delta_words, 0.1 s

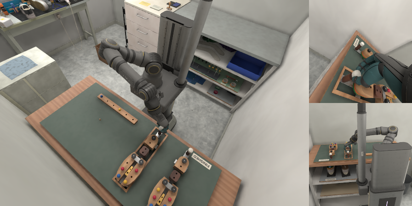R 80 675 320, 0 100 0, 62 0 -78, 17, tips 13 23 105, 18 53 105, 3 52 106. Base. Camera 773, 5 82 57, 100 -7 0

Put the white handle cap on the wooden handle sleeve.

R right 1 down 2 close 15t500507499i500496499m500496498 B500500500
